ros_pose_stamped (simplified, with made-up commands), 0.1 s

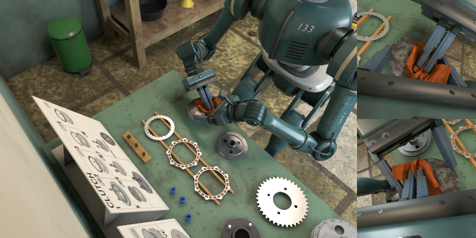R 380 -51 65, 15 78 -61, 98 -18 1, 4. L 399 -53 61, 18 -82 -54, -98 -21 0, 96. Base. Camera 886 377 889, -38 -45 -81, -77 64 0
right_pose: {position: {x: 0.3803, y: -0.0507, z: 0.0650}, orientation: {x: -0.686, y: -0.578, z: -0.343, w: 0.280}}
right_gripper: {position: 0.0040}
left_pose: {position: {x: 0.3988, y: -0.0529, z: 0.0614}, orientation: {x: 0.681, y: -0.553, z: 0.374, w: 0.302}}
left_gripper: {position: 0.0960}
base: {forward: 0.0000, left: 0.0000, turn_left: 0.000}

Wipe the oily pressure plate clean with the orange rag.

right_pose: {position: {x: 0.4094, y: -0.0421, z: 0.0576}, orientation: {x: -0.689, y: -0.577, z: -0.338, w: 0.280}}
right_gripper: {position: 0.0060}
left_pose: {position: {x: 0.3996, y: -0.0524, z: 0.0517}, orientation: {x: 0.685, y: -0.559, z: 0.366, w: 0.290}}
